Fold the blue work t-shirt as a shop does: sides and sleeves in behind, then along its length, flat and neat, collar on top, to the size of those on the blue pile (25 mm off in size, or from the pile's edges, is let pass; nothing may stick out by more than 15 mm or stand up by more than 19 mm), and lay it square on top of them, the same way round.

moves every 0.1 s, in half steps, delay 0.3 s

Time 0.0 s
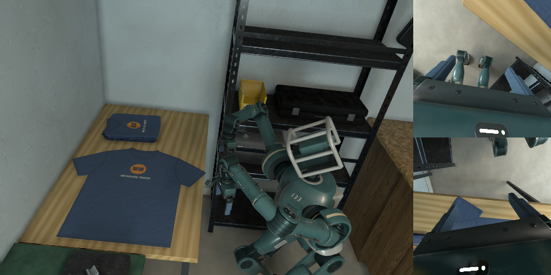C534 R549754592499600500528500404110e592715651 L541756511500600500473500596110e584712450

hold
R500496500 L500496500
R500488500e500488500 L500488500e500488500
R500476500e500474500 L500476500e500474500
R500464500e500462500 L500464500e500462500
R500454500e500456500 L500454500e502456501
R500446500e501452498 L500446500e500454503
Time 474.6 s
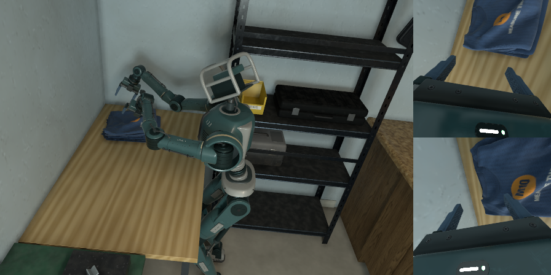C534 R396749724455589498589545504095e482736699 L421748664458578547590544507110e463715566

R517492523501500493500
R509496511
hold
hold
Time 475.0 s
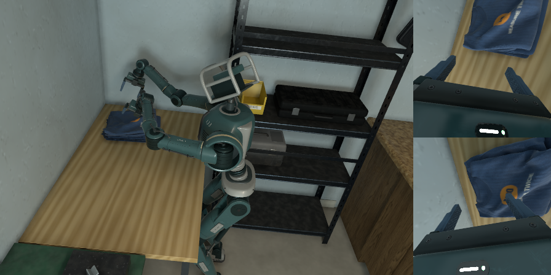C534 R403746732462592498592538505099e483731702 L421748664458578547590544507110e463715566

hold
R495506503502502504497
R491512508502504507492
R485520511504506511500
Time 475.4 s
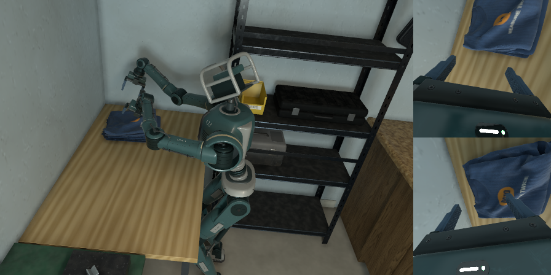C534 R404745733463593498593538505099e483730702 L421748664458578547590544507110e463715566

R483524514505506515492
R477532517507508516500
R473538519507512519491
R467546520509512521500e512546486
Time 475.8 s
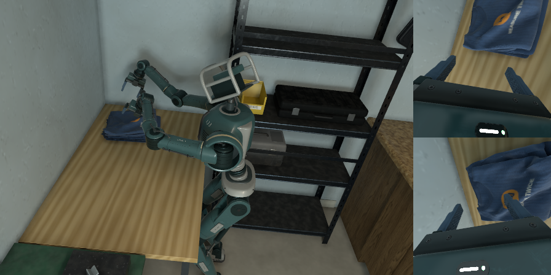C534 R401749735456590502590544503083e484735703 L421748664458578547590544507110e463715566

R467548520509514523491
R467550520510514522500
R469550521509514521490
R469548518510514519500
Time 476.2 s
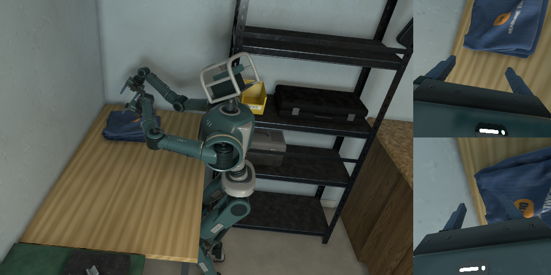C534 R395758739444582511582557498066e486744701 L421748664458578547590544507110e463715566

R469548515508514518490
R469552515508514518500
R471550515507514516497
R475552510507512514500
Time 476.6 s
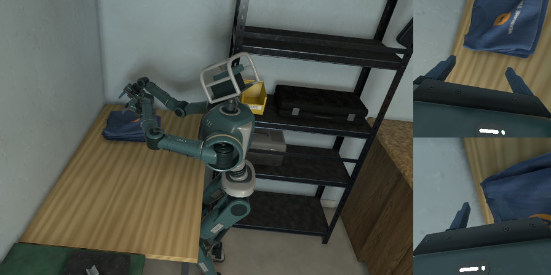C534 R387770743434571523572569493047e488751698 L421748664458578547590544507110e463715566

R482550506505510510500
R490548505502506507500
R495540503502504504500
R497530500
